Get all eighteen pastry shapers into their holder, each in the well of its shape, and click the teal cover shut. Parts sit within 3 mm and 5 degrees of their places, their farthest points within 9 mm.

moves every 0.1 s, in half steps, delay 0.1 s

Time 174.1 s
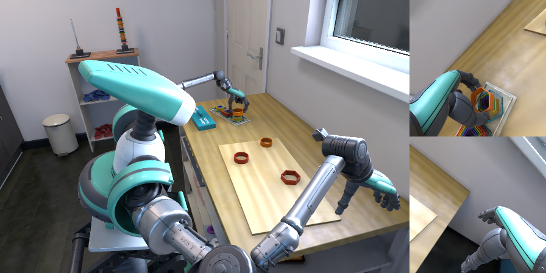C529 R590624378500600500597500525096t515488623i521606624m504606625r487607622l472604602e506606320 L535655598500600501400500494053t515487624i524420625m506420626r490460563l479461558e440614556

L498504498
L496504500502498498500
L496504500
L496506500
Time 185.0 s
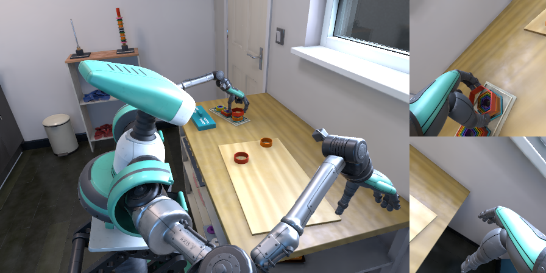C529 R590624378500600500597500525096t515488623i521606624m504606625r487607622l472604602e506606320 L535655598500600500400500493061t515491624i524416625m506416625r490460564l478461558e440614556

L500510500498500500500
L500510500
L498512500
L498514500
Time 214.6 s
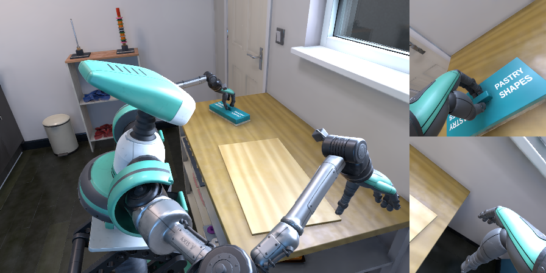C529 R590624378500600500597500525096t515488623i521606624m504606625r487607622l472604602e506606320 L524658615502600504417504445010t515467625i523442626m507442626r490457556l478458551e431615557

hold
hold
hold
L500502500
L500506500
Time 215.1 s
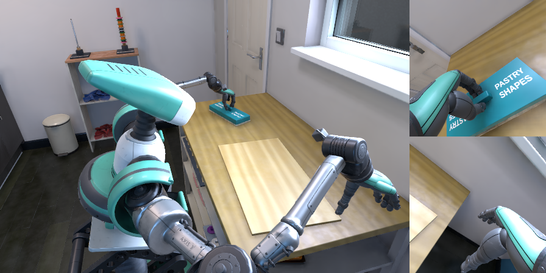C529 R590624378500600500597500525096t515488623i521606624m504606625r487607622l472604602e506606320 L524658615502600504417504445010t516467625i523442626m507442626r490457556l478458551e431615557

L500508500
L500514500498500502500
L500518500
L500520500
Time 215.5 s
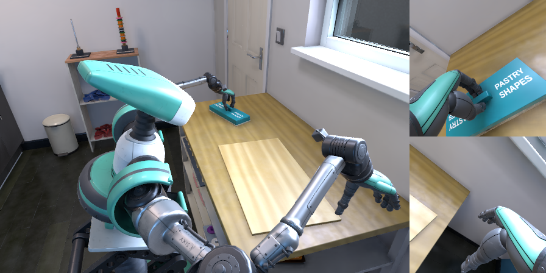C529 R590624377500600500597500525096t515488623i521606624m504606625r487607622l472604602e506606320 L524659615502600503417503445010t515467625i523442626m507442626r490457556l478458551e431615557

L500522500
L500524500
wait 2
L500530500
L500534500
L500538500
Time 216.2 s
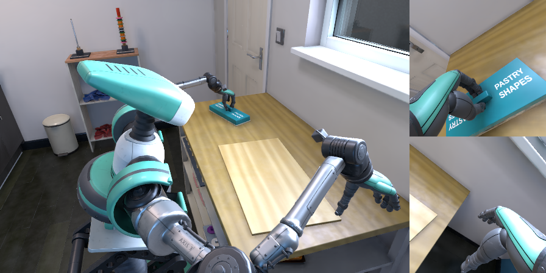C529 R589624377500600500597500525096t515488623i521606624m504606625r487607622l472604602e506606320 L524659615503600503417504445010t515467624i523442626m507442626r490457556l478458551e431615557

L500542502
hold
L500540502
L500532502
L500520502
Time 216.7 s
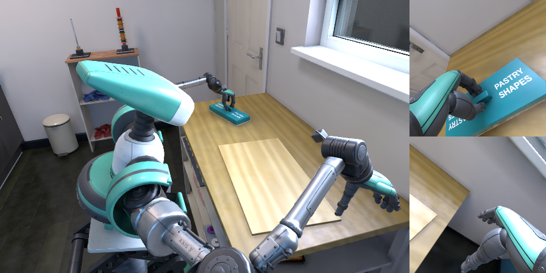C529 R589624377500600500597500525096t515488623i521606624m504606625r487607622l472604602e506606320 L524659615503600503417504445010t515466624i523442626m507442626r490457556l478458551e432615557

L500508500
L500498500
L500490500t502479492
L500486500
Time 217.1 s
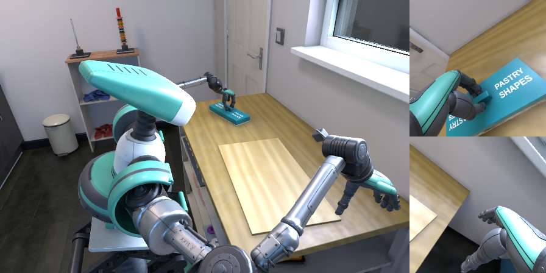C529 R590624378499600500597501525096t515488623i521606624m504606625r487607622l472604602e506607320 L524659615501600502417502445010t515467625i523442626m507442626r490457556l478458551e432615557

L500486500502500498500
L500488498
hold
hold
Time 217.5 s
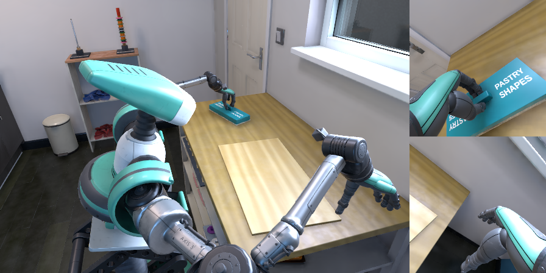C529 R590623378500600500597500525096t515488623i521606624m504606625r487607622l472604602e506606320 L524658615502600503417503445010t515467625i523442626m507442626r490457556l478458551e431615557

hold
hold
hold
hold
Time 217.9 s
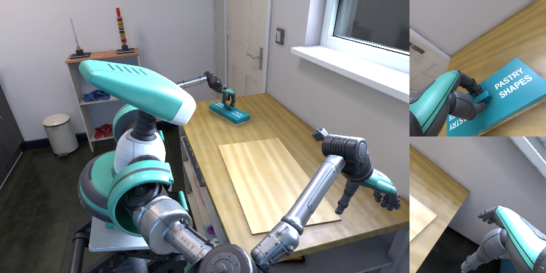C529 R590624378500600500597500525096t515488623i521606624m504606625r487607622l472604602e506606320 L524658615502600503417503445010t515467625i523442626m507442626r490457556l478458551e431615557

L500498498
L500502498
L498504498
L498502498
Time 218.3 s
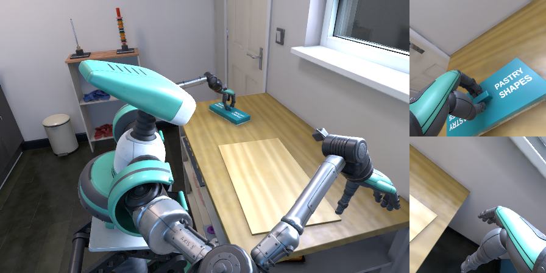C529 R590624378500600500597501525096t515488623i521606624m504606625r487607622l472604602e506606320 L524658615502600503417503445010t515467625i523442626m507442626r490457556l478458551e431615557

hold
L498500500t501484494i499508497m499508496
Lt500494499i500503499m500503499
L498498500t500501500i500499500m500499500
Lt500501500i499499500m500499500
Lt500502500i499498500m500498500
Lt500502500i500498500m500498500
Lt500505500i500494500m500493500r500501501l500501501
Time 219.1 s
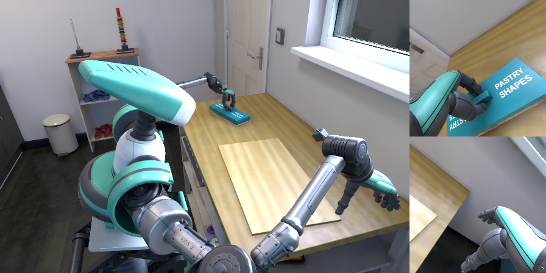C529 R590624378500600500597500525096t515488623i521606624m504606625r487607622l472604602e506606320 L524659615502600503417503445014t515469625i523440626m507440626r490457556l478458551e431615557

Lt500509499i500490499m500490499r500501502l500501504
L500498500t500506499r500500505l500501503
L500488500t500503500r500501504l501501505
L500474500r500502507l501501504
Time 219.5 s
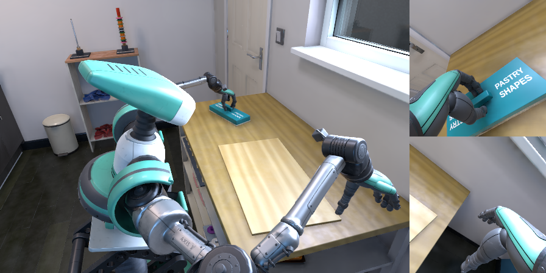C529 R590624378500600500597500525096t515488623i521606624m504606625r487607622l472604602e506606320 L524659615502600503417503445031t515476624i523431625m507431626r490458558l478460554e431615557

L500454498t500506500i500494500m500494500r500501505l501501504
L500438500t500511500i500489500m500489500r500501504
L500422502t500516500i500485500m500484500r500500502
L502408504t500514500i500487500m500487500l500500501
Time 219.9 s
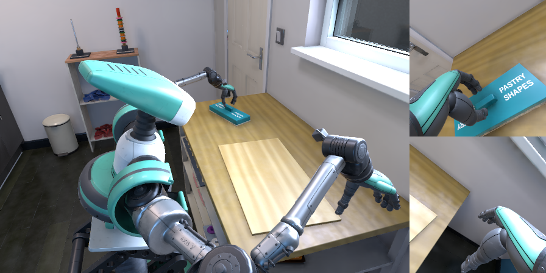C529 R590624378500600500597500525096t515488623i521606624m504606625r487607622l472604602e506606320 L524650615502600503417503445043t515482624i523424625m507424625r490460565l479461559e432614557

L501402510e532470500
L505406518
L508432535502500500500
L511464545
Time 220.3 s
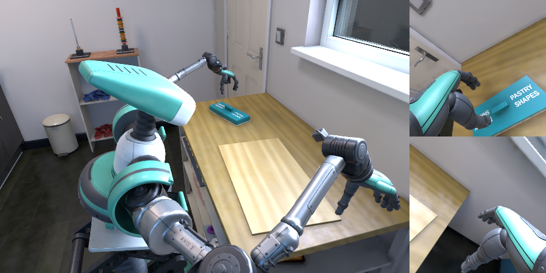C529 R590624378500600500597501525096t515488623i521606624m504606625r487607622l472604602e506607320 L524631617502600503417503445069t515495624i523411625m507411625r490460566l479461560e438608556

L509486543
L506496532
hold
hold
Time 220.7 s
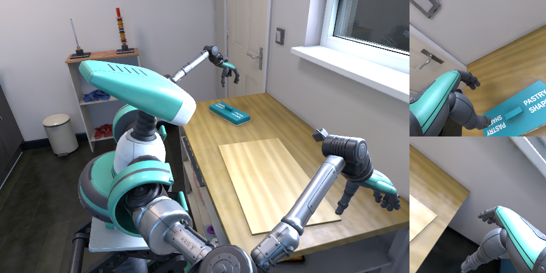C529 R590624378500600500597500525096t515488623i521606624m504606625r487607622l472604602e506607320 L526626625502600503416503445070t515496624i523411625m507411625r490460566l479461560e450604553

hold
L500500502
hold
hold
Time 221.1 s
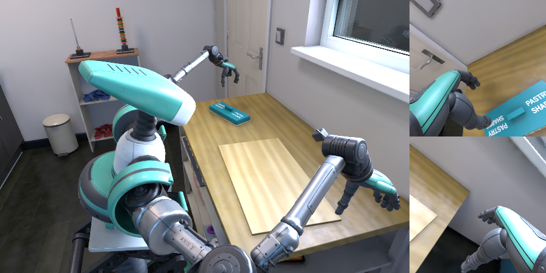C529 R590624378500600500597500525096t515488623i521606624m504606625r487607622l472604602e506607320 L526626626502600503417503445070t515496624i523411625m507411625r490460566l479461560e451604553

hold
hold
hold
hold
